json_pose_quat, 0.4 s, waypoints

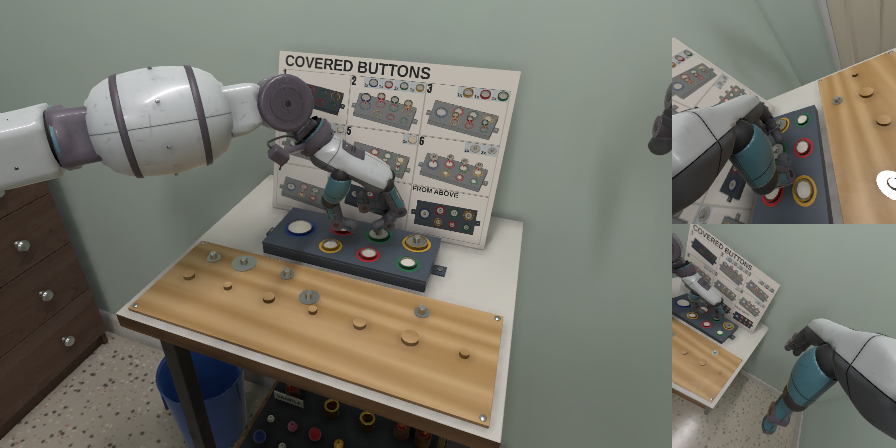R 663 -413 325, 0 0 -100, 100 0 0, 119, tips 21 -14 152, 30 130 154, 6 130 155. L 899 -90 48, 2 -6 -100, -33 94 -7, 10, tips 24 -36 133, 26 -78 135, 9 -55 84. Camera 283 -259 486, 78 28 -55, 33 -94 -1
{"right": {"position": [0.663, -0.413, 0.325], "rotation": [0.000, -0.707, -0.707, -0.001], "gripper": 0.119, "thumb": [0.021, -0.014, 0.152], "index": [0.030, 0.130, 0.154], "middle": [0.006, 0.130, 0.155]}, "left": {"position": [0.899, -0.090, 0.048], "rotation": [0.006, -0.169, 0.985, -0.032], "gripper": 0.010, "thumb": [0.024, -0.036, 0.133], "index": [0.026, -0.078, 0.135], "middle": [0.009, -0.055, 0.084]}}

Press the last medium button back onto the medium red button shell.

{"right": {"rotation": [0.000, -0.707, -0.707, 0.000]}, "left": {"position": [0.780, -0.044, 0.042], "rotation": [0.009, -0.256, 0.966, -0.033], "thumb": [0.024, -0.037, 0.133], "index": [0.026, -0.079, 0.136], "middle": [0.008, -0.054, 0.093]}}
